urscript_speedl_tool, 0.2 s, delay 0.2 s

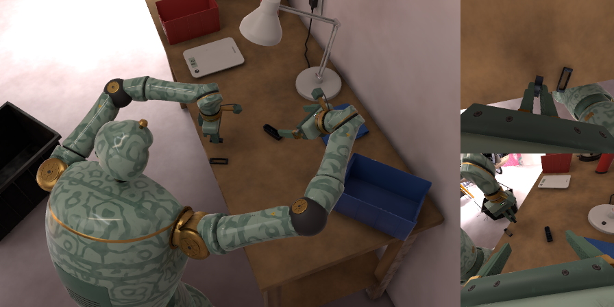R 104 1051 855, -58 59 56, 69 -1 73, 110. L -155 1199 920, 0 100 0, -12 0 -99, 13. Camera 2053, -7 81 58, 100 9 0

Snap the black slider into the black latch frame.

speedl(in_tool([0.000, 0.000, 0.000, 0.00, 0.00, 0.00]), a=5) # right
rq_move(0) # right
speedl(in_tool([0.001, 0.004, 0.001, 0.01, -0.01, -0.02]), a=5) # left
rq_move(255) # left
